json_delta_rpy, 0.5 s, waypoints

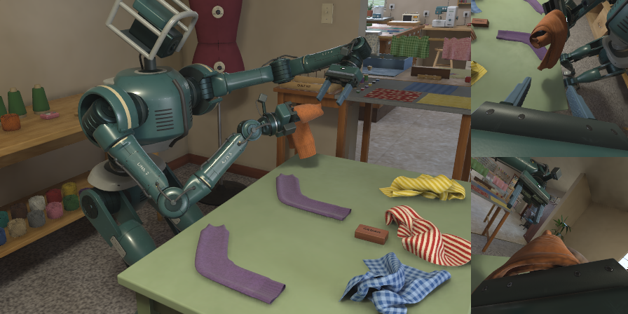R 502 185 1005, 59 79 17, 43 -48 77, 3. L 503 324 1014, -20 -68 -70, -96 27 1, 70. Base. Camera 1035 -1054 1362, -51 78 -35, 84 54 -2

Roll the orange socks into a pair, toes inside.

{"right": {"position": {"x": 0.5, "y": 0.9, "z": -1.7}, "rotation": {"roll": 1.6, "pitch": 3.5, "yaw": 1.7}, "grip": 0.00}, "left": {"position": {"x": 0.0, "y": 0.0, "z": -0.1}}, "base": {"forward": -0.1, "left": -0.1, "turn_left": 0.0}}
